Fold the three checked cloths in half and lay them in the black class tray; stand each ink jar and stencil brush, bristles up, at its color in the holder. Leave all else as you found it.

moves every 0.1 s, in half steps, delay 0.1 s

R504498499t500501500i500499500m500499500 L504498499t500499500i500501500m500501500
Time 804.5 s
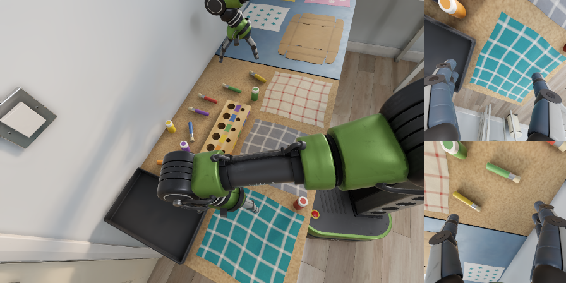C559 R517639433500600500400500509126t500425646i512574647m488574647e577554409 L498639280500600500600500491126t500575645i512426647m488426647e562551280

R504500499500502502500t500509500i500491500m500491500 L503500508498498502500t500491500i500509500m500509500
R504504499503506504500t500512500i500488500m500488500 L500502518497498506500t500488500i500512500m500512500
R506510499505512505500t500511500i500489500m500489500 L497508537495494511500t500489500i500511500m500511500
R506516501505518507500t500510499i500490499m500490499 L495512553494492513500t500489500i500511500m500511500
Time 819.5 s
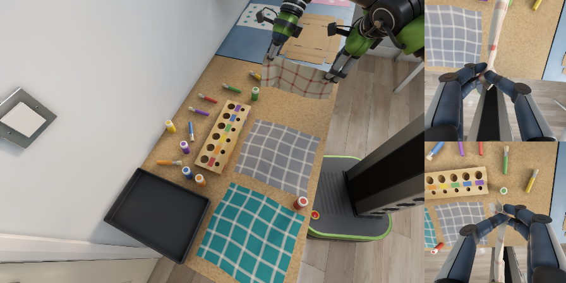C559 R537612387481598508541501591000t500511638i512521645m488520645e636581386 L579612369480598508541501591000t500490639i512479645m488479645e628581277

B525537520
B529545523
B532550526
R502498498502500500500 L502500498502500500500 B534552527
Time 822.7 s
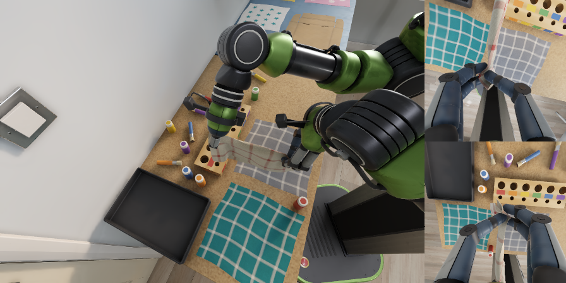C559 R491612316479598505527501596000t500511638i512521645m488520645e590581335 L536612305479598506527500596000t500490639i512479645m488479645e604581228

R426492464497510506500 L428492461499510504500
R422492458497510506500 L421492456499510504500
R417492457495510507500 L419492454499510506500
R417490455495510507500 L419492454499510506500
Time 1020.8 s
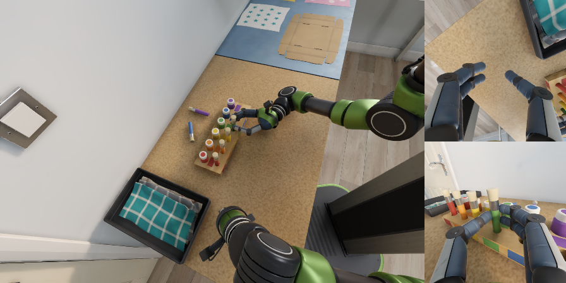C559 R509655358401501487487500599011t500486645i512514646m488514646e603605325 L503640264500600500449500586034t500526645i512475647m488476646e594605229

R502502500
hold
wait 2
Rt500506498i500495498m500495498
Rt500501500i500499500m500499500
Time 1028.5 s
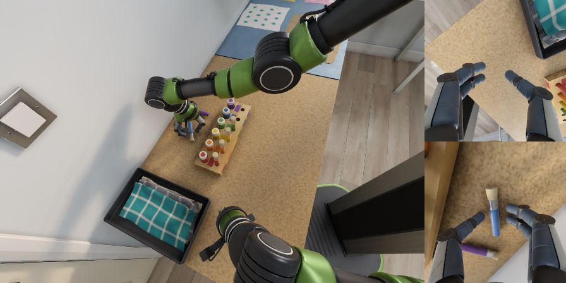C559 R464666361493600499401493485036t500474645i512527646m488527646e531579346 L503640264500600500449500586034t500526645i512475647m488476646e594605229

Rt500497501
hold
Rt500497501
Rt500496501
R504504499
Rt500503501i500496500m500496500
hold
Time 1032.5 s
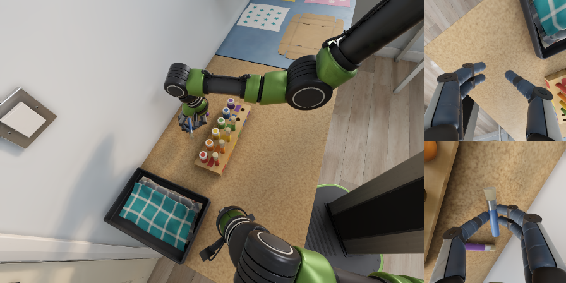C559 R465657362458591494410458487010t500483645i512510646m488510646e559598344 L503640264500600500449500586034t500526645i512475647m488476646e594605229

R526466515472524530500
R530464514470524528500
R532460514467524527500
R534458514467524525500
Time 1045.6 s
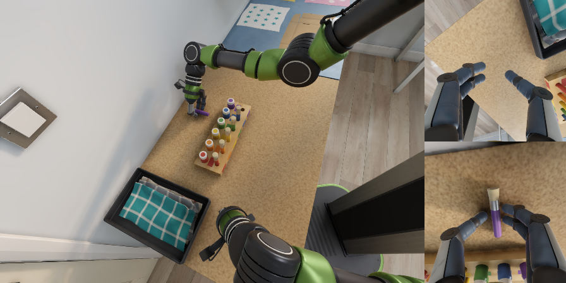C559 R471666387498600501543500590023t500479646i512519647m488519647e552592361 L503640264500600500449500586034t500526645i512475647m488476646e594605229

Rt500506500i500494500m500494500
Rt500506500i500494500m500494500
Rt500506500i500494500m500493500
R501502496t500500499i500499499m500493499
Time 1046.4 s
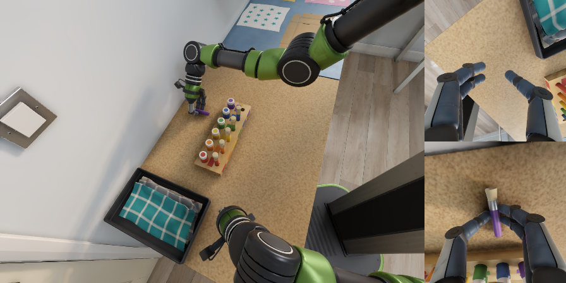C559 R471666388499600502543499590013t500485646i512514647m488515648e552591361 L503640264500600500449500586034t500526645i512475647m488476646e594605229

Rt500515494i500487496m500487495
Ri500487495m500486495
hold
hold
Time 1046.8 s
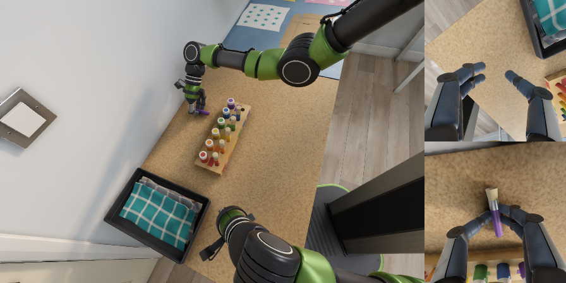C559 R471666388499600502543499590010t500487645i512514647m488515648e552591361 L503640264500600500449500586034t500526645i512475647m488476646e594605229

R503496495
R503490495
R505480495
R508470497501500504500
R520458497503498510500
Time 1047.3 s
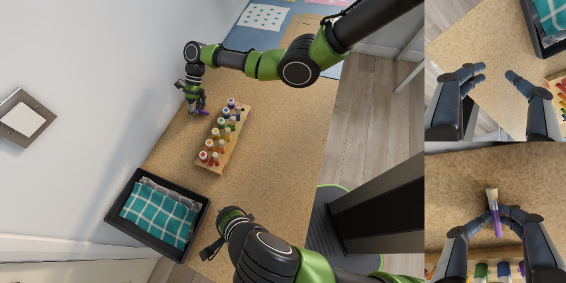C559 R471665387499600501543499590010t500487645i512514647m488515648e553592360 L503640264500600500449500586034t500526645i512475647m488476646e594605229

R532450498504496518500
R546452512508494529500
R552460527509490537500
R555466535510488543500
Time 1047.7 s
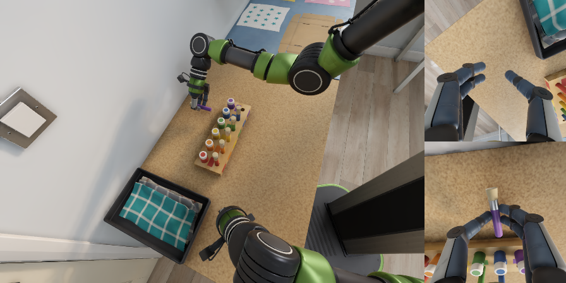C559 R476657388486599504540502591010t500487645i512514647m488515648e566599355 L503640264500600500449500586034t500526645i512475647m488476646e594605229

R555468535512486545500
R557470531512486545500
R556470527514486545500
R558472522516486542500
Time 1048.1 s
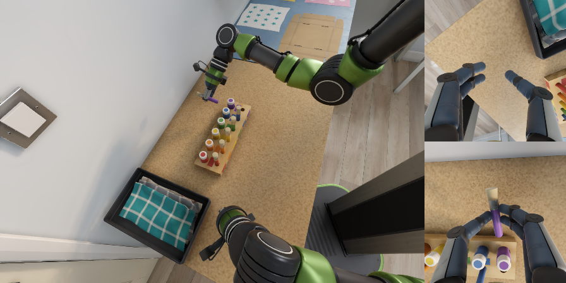C559 R484652394463593508533505594010t500487645i512514647m488515648e577603351 L503640264500600500449500586034t500526645i512475647m488476646e594605229

R557474521516488544500
R563476516516488544500
R568480513514490545500
R575484506512490545500
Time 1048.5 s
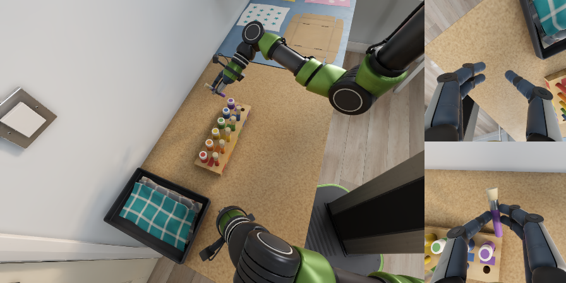C559 R494647398437577512523504597010t500487645i512514647m488515648e591606342 L503640264500600500449500586034t500526645i512475647m488476646e594605229

R578488497510492547500
R579490485506492548500
R577490475504494548500
R570492464502494548500
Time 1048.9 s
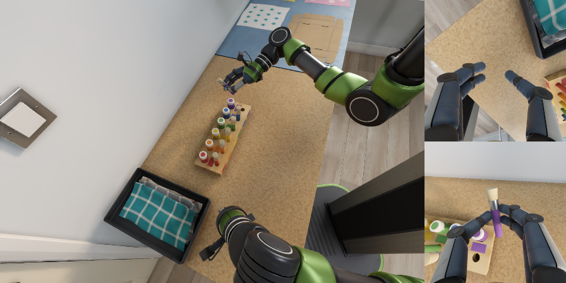C559 R507644398418556512517504598010t500487645i512514647m488515648e598606332 L503640264500600500449500586034t500526645i512475647m488476646e594605229

R559494458502496548500
R546496451502496548500
R533500449504496548500
R523502448506496548500
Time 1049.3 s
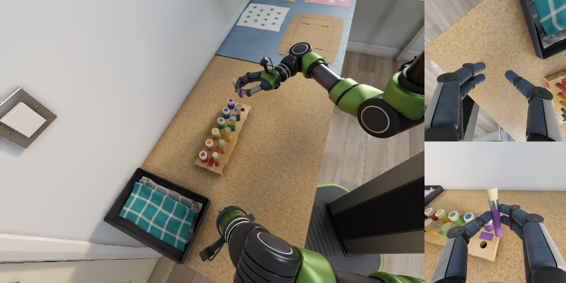C559 R516643391405530510513507599010t500487645i512514647m488515648e600605323 L503640264500600500449500586034t500526645i512475647m488476646e594605229

R516506451508498545500
R512516458507500535500
R512528466505500525500
R509536481
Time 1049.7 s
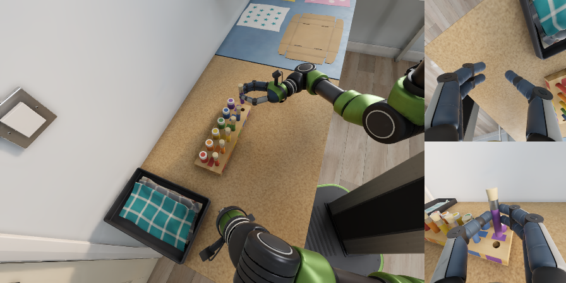C559 R519644383401507510510506599010t500487645i512514647m488515648e601605321 L503640264500600500449500586034t500526645i512475647m488476646e594605229

R507534493
R506522499
R504510499
hold
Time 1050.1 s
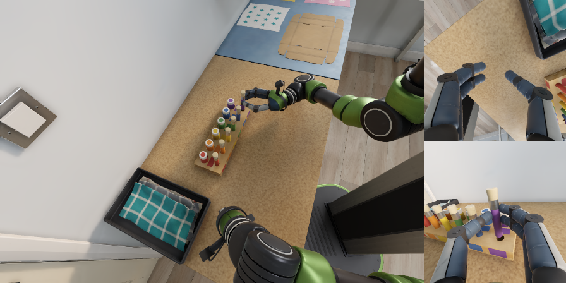C559 R520649381400501510510505599010t500487645i512514647m488515648e600605323 L503640264500600500449500586034t500526645i512475647m488476646e594605229

Rt500513495i500486494m500486494
hold
hold
R500502500
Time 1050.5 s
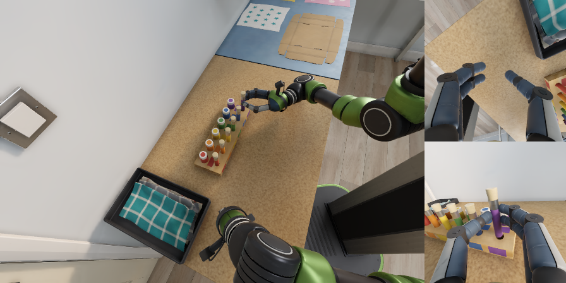C559 R520650381400501509510505599010t500487646i512513647m488515647e600605323 L503640264500600500449500586034t500526645i512475647m488476646e594605229

R500504502
R500504502
R500504500
R502504500
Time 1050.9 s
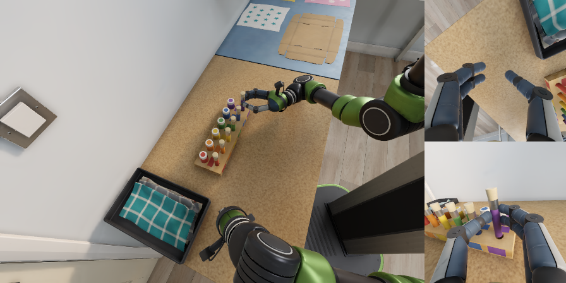C559 R520650381400501509510505599010t500487646i512513647m488514647e600605324 L503640264500600500449500586034t500526645i512475647m488476646e594605229

R502506498
R502506500
R502506498
hold
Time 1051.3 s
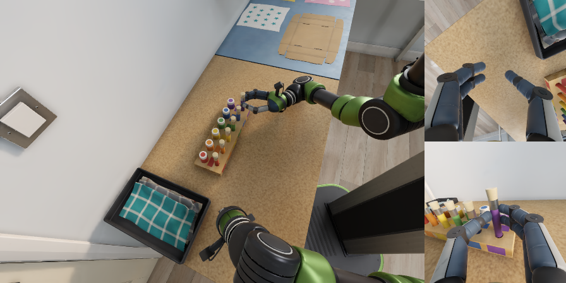C559 R520651381400501509510505599010t500487646i512513647m488514647e599606324 L503640264500600500449500586034t500526645i512475647m488476646e594605229

hold
hold
R502502500
R502506500
R502510500
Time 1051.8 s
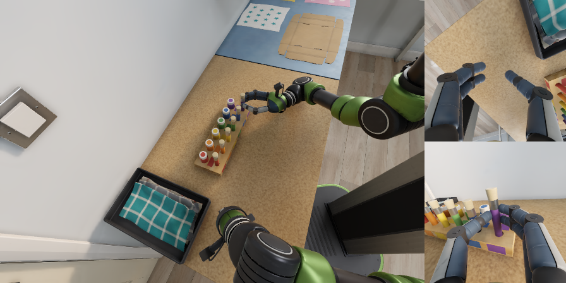C559 R520652381400501509509505599010t500487646i512513647m488514647e599606325 L503640264500600500449500586034t500526645i512475647m488476646e594605229

R502510500
R502512500
R502510500
hold
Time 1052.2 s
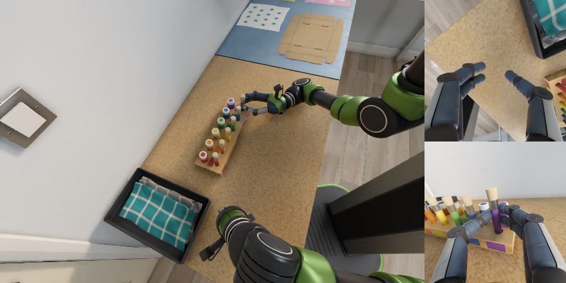C559 R520654381400501509509505599010t500487646i512513647m488514647e599606326 L503640264500600500449500586034t500526645i512475647m488476646e594605229

R502502500
hold
R502500500
hold
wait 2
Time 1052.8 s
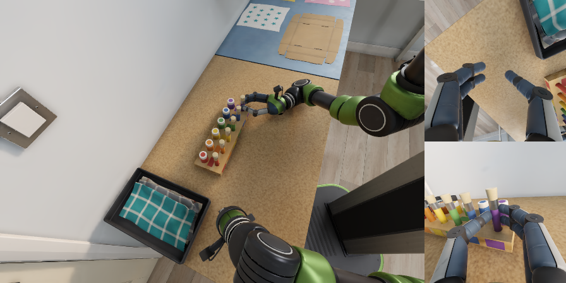C559 R520655381400501509510505599010t500487646i512513647m488514647e599606327 L503640264500600500449500586034t500526645i512475647m488476646e594605229

Rt500507498i500493498m500493498
Rt500501500i500499500m500499500
Rt500499500i500502500m500502500
Rt500497500i500503500m500503500
Rt500496499i500504499m500504499
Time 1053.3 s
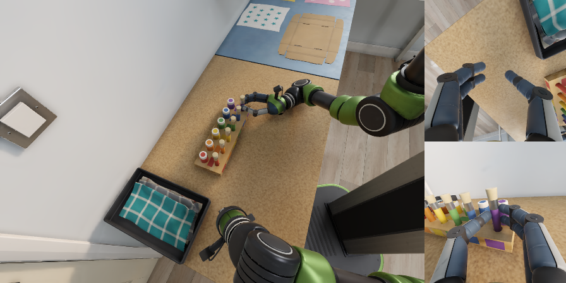C559 R520655381400501509510505599013t500485646i512514648m488516648e599606327 L503640264500600500449500586034t500526645i512475647m488476646e594605229

Rt500492499i500507499m500507499
Rt500490499i500510499m500509499
Rt500492500i500508500m500507500
Rm500504500
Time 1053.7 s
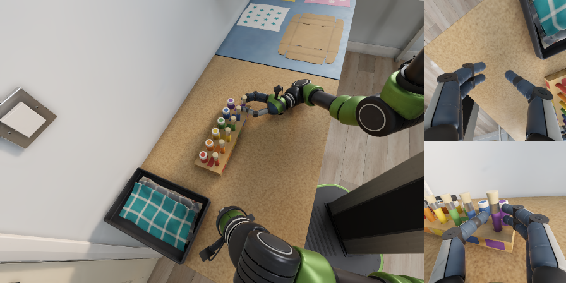C559 R520655381400501509510505599029t500476645i512522646m488523647e599606327 L503640264500600500449500586034t500526645i512475647m488476646e594605229

hold
hold
hold
hold
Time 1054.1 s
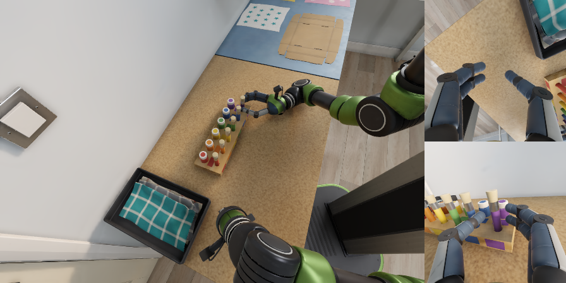C559 R520655381400501509510505599035t500474646i512525647m488526647e599606327 L503640264500600500449500586034t500526645i512475647m488476646e594605229

hold
hold
hold
R504496497
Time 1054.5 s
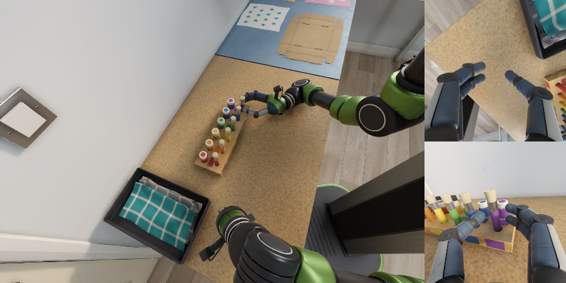C559 R520655381400501509510505599035t500474646i512525647m488526647e599606327 L503640264500600500449500586034t500526645i512475647m488476646e594605229

R510494497
R518490496
R524486495498500502500
R537474505500502498500
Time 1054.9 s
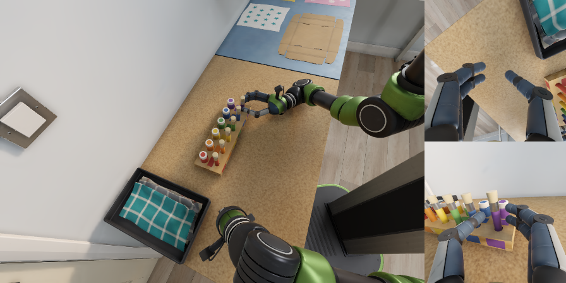C559 R521654381400501509509505599035t500474646i512525647m488526647e599606325 L503640264500600500449500586034t500526645i512475647m488476646e594605229

R551454521503504490500
R564440540503508477500
R566436552502512467500
R562444552497514460500
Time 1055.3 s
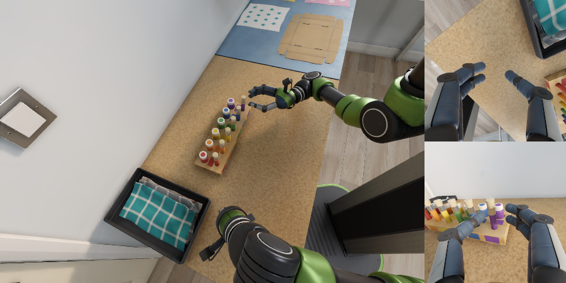C559 R530647385401509512513503599035t500474646i512525647m488526647e598605318 L503640264500600500449500586034t500526645i512475647m488476646e594605229

R553452549492516459500
R544460544488518459500
R537466537487518461500
R528472528488516469500
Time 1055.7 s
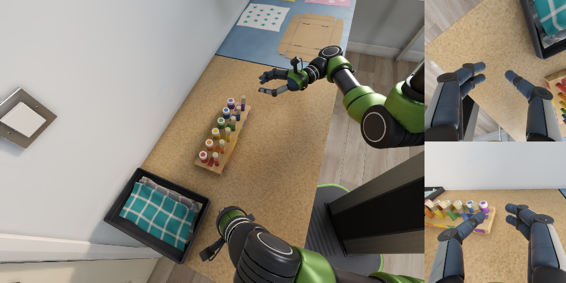C559 R539639394408534520523504597035t500474646i512525647m488526647e596604315 L503640264500600500449500586034t500526645i512475647m488476646e594605229

R521480519491512477500
R514486512494508485500
R509492507
hold
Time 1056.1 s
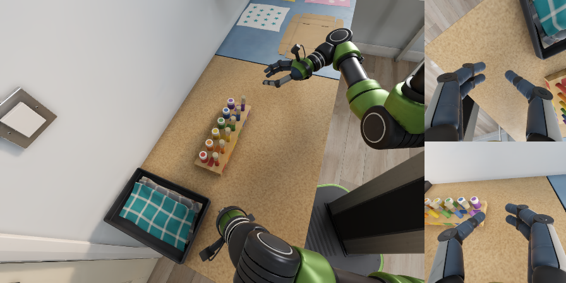C559 R542636398415547524530505595035t500474646i512525647m488526647e596604315 L503640264500600500449500586034t500526645i512475647m488476646e594605229

hold
hold
hold
hold
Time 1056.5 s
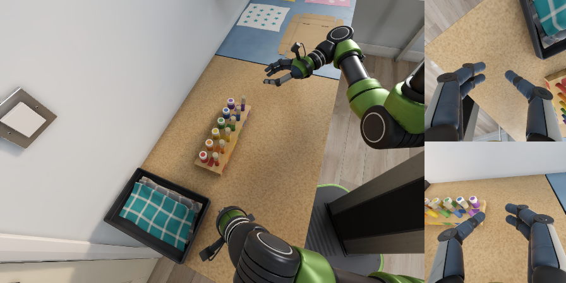C559 R542636398416548524530505595035t500474646i512525647m488526647e596604315 L503640264500600500449500586034t500526645i512475647m488476646e594605229

hold
hold
hold
hold
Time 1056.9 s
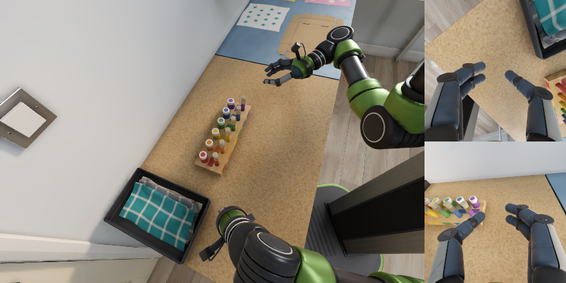C559 R542636398416548524530505595035t500474646i512525647m488526647e596604315 L503640264500600500449500586034t500526645i512475647m488476646e594605229

done
